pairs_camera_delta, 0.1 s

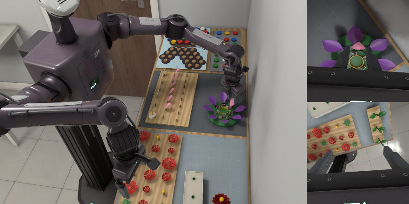R -58 233 907, 11 67 73, -40 70 -59, 110. L 395 -17 1468, 20 62 76, 53 58 -62, 34. Base. Camera 1191, -11 -67 -73

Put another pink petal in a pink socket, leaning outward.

R: position x=+0 y=+0 z=+0 rotation rx=+0.0 ry=+0.1 rz=+0.0 | L: position x=-17 y=-15 z=-15 rotation rx=+0.2 ry=+1.3 rz=+1.5 | base forward=+0 left=+0 turn_left=+0.0
